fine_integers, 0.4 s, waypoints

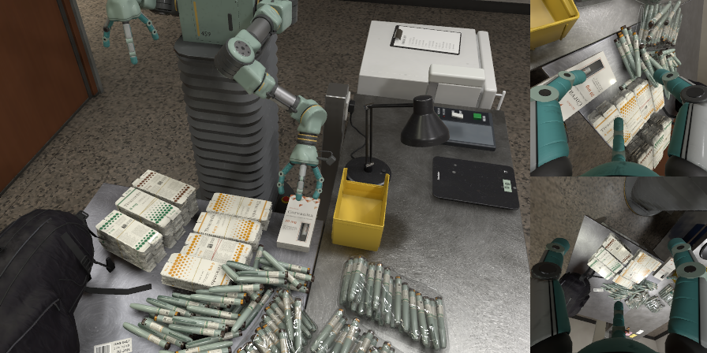R 429 -141 1328, 0 0 -100, 0 100 0, 142, tips 0 -82 147, 71 41 147, -71 41 147. L 550 384 959, 64 -1 -77, 76 15 63, 105, tips 0 62 147, 51 -30 146, -52 -30 147. Camera 1561 576 1995, -70 -21 -68, -25 97 -3
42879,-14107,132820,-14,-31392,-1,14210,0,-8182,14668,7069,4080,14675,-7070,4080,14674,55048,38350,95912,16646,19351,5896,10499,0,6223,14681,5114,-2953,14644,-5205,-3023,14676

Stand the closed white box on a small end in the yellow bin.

42851,-14103,132866,-17,-31403,1,14210,0,-8180,14669,7068,4079,14675,-7068,4079,14675,53472,38420,95941,12693,21124,4701,9075,0,6060,14676,4163,-2397,14642,-4366,-2462,14675
